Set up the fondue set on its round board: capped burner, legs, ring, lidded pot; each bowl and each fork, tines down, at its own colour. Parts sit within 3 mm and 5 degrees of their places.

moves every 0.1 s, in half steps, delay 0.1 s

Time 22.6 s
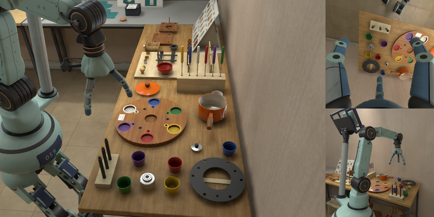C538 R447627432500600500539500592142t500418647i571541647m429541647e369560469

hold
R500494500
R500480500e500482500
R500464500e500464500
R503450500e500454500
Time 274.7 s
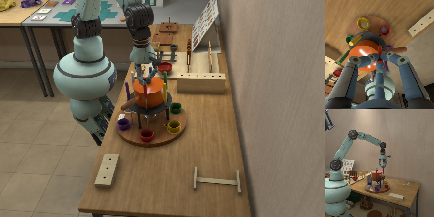C538 R476650484499600500402499483006t500490645i509505645m490506645e434553552

R500534500
R500518500
hold
R500500500
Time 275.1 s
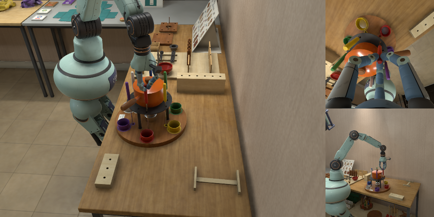C538 R476654484499600500402499482006t500490645i509505645m490506646e435554551

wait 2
R497502500
hold
R497504500
R497506500
R500510500
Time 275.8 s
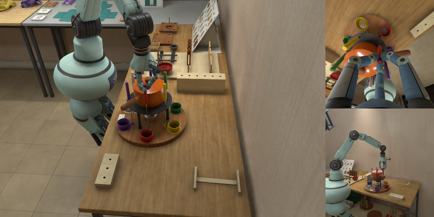C538 R475655484499600500402499482006t500490645i509505645m490506646e435554551

R500514500
R500510500
R500504500
hold
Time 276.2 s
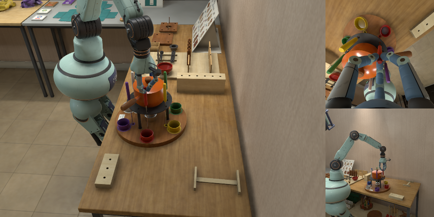C538 R475657484499600500402499483006t500490645i509505645m490506646e435555550

hold
R498506499
R498510496501500498500
R498508496
Rt501516491i479488486m520487486
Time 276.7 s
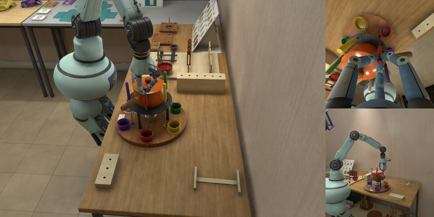C538 R475659484500600500402500483006t500490645i509505645m490506646e435555549

Rt500506497i492496496m507495496
Rt500499500i501500500m499500500
Rt500497500i503501500m498502500
Rt500495500i504502500m496502500
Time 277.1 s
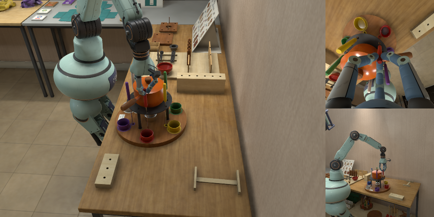C538 R475659484500600500402500483010t500488646i511506646m488507646e435555549

Rt500494500i506504500m495503500
Rt500495501
hold
Rt500497501i502502501m498501501
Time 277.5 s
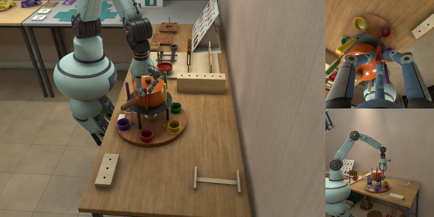C538 R475659484500600500402500483022t500481646i516509646m484510646e435555549

R500494500
R500488500
R500474500
R497464500
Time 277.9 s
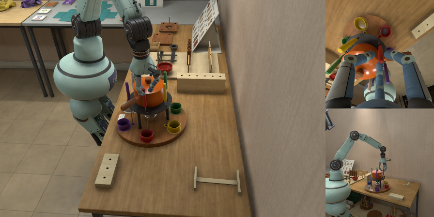C538 R475657484500600500402500483025t500479647i518510647m482510647e435555550

R484462501
R467466501t500496500i504502500m496502500
R442466503
R420464505t500496500i504502500m496502500
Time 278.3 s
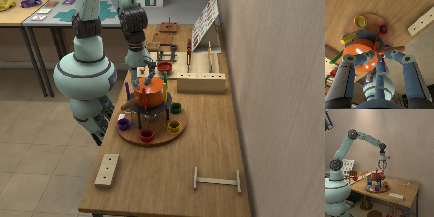C538 R470649484500600500402500483029t500477647i519511647m481511647e432552553

R411458508t500490500i509505500m491505500
R409454511t500495500i505503500m495503500
R416456511t500489500i510506500m490506500
R427460509t500493500i507504500
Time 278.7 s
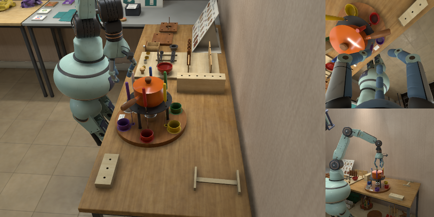C538 R449639486501600500402501483048t500468647i527516647m473516647e421545562

R445472505
R466488503
R484496501
hold
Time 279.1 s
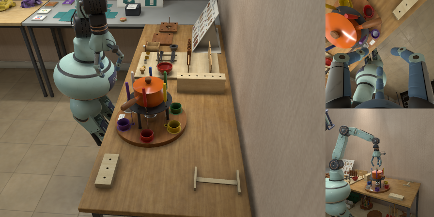C538 R440635487501600500402501483060t500462647i533519647m467519647e418543565

R500500500
hold
hold
hold
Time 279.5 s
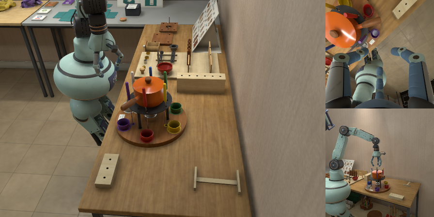C538 R440635487500600500402500483060t500462647i533519647m467519647e417543565

hold
hold
hold
hold
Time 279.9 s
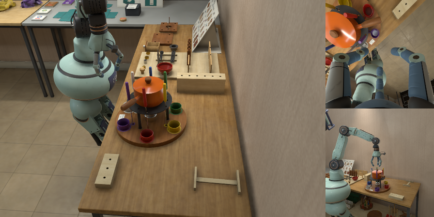C538 R440635487500600500402500483060t500462647i533519647m467519647e417543565

done
